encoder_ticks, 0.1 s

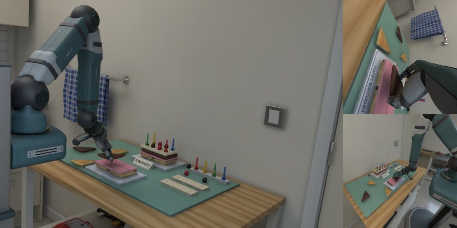R joints -15 38 142 -48 -48, 476 96 92, 43 -35 -83, 63 78 0, 33, tips 16 14 124, 15 81 126, 6 43 71. Torso joints 721. Base. Camera -469 -996 572, 76 63 -19, 65 -75 10
1878,2479,3665,1500,1505,33,16,14,124,15,81,126,6,43,71,721,0,0,2048

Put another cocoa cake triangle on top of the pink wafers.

1950,2476,3677,1485,1498,31,15,15,124,15,79,126,6,43,72,721,0,0,2048
